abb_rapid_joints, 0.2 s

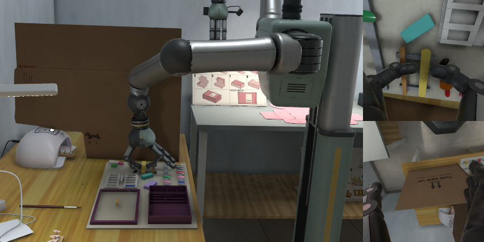R joints 10 135 43 138 -72 65 75, 279 -251 433, 0 0 -100, 0 100 0, 126, tips 0 -75 145, 23 74 147, 0 74 147, -23 74 147. L joints 90 17 -111 85 -70 6 -18, 526 82 21, -8 -1 -100, 99 8 -8, 15, tips 0 17 129, 23 -101 131, 0 -16 131, -23 -103 129. Torso joints 680. Base. Camera 385 1426 565, 1 -96 -27, -100 -2 3
T_ROB_R: MoveAbsJ [9.6,135.1,42.6,138.4,-72.1,65.2,74.9], vmax, fine, tool0;
T_ROB_R: g_MoveTo 126.1;
T_ROB_R: Set_thumb [0.0,-75.3,145.1];
T_ROB_R: Set_index [23.0,73.6,146.7];
T_ROB_R: Set_middle [0.0,73.6,146.7];
T_ROB_R: Set_ring [-23.0,73.6,146.7];
T_ROB_L: MoveAbsJ [89.8,17.3,-111.0,84.6,-70.3,6.2,-18.2], vmax, fine, tool0;
T_ROB_L: g_MoveTo 15.2;
T_ROB_L: Set_thumb [0.0,17.2,129.0];
T_ROB_L: Set_index [23.0,-101.1,130.6];
T_ROB_L: Set_middle [0.0,-15.7,131.0];
T_ROB_L: Set_ring [-23.0,-102.7,129.1];
Set_torso [680.1];
Set_base [0.0,0.0,0.0];

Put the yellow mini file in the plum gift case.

T_ROB_L: MoveAbsJ [89.0,17.0,-111.3,83.8,-69.8,5.9,-18.5], vmax, fine, tool0;
T_ROB_L: g_MoveTo 15.3;
T_ROB_L: Set_thumb [0.0,17.1,129.1];
T_ROB_L: Set_index [23.0,-103.3,128.4];
T_ROB_L: Set_middle [0.0,-15.8,131.0];
T_ROB_L: Set_ring [-23.0,-102.9,129.4];
Set_base [-0.1,0.1,0.0];
